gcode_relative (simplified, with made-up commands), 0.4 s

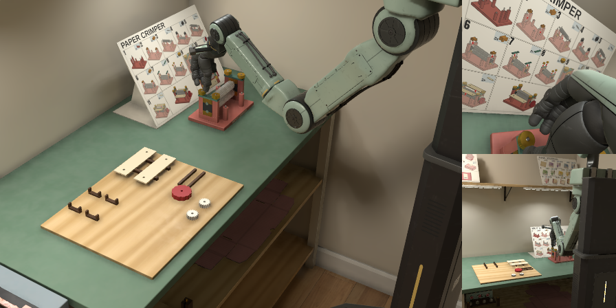R 750 -92 144, 0 0 -100, 88 -48 0, 28, tips 20 33 149, 31 80 150, 8 80 150, -13 49 80. Base. Camera -440 1325 1099, 50 -67 -55, -79 -62 3

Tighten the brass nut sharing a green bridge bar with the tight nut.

G91 G1 X3.2 Y0.6 Z-3.3 A-0.3 B-0.1 C2.1 S27.6
